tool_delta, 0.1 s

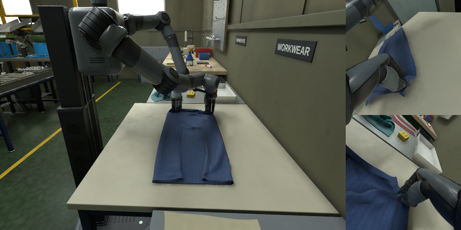R 207 448 1118, 0 100 -9, 21 8 97, 0, tips 16 34 124, 23 47 124, 6 52 125, -13 47 121. L 7 449 1141, 0 99 -11, -12 11 99, 1, tips 15 -35 124, 24 -50 125, 6 -54 124, -13 -49 121. Base. Camera 1268, 0 39 92, 100 1 0

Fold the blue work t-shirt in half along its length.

R499493492499501500500t505534485i498483492m500490495r500500500 L501495493498500499499t506466485i499518492m500508496r500501499 B500500500
